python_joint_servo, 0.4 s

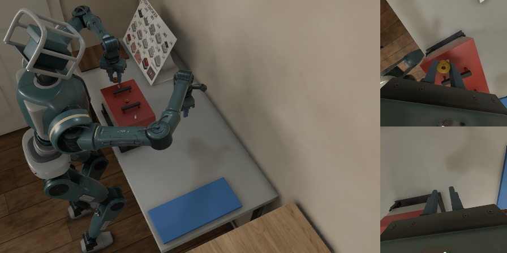R joints 99 35 -95 85 -82 91 50, 522 -176 996, 0 0 -100, -1 -100 0, 28. L joints 95 42 -80 129 101 -98 137, 321 128 1013, 0 1 -100, 75 -67 -1, 29. Torso joints 378. Base. Camera -24 -1195 2319, 31 55 -78, 89 -46 3
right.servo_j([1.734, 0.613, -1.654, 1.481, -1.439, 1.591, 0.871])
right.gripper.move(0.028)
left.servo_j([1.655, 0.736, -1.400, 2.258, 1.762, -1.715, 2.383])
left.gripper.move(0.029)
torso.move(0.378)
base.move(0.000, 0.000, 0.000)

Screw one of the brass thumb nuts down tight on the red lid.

left.servo_j([1.737, 0.398, -1.403, 2.048, 1.814, -1.703, 2.539])
left.gripper.move(0.000)
